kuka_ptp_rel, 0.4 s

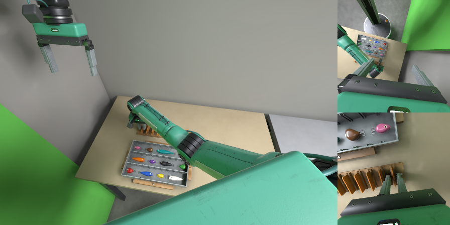R joints 39 -7 -28 48 12 -86 54, 672 -39 873, -1 0 -100, 47 88 0, 18. L joints 132 15 -131 83 140 -89 22, 583 117 1380, -24 13 -96, 41 91 2, 110. Torso joints 863. Base. Head -19 50. Camera 130 -24 1649, 60 -21 -77, -32 -95 0

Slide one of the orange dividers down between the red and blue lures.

R: PTP_REL {A1 0.08, A2 -0.03, A3 0.00, A4 -0.23, A5 0.01, A6 0.03, A7 -0.04}
R: GRIP(0.4)
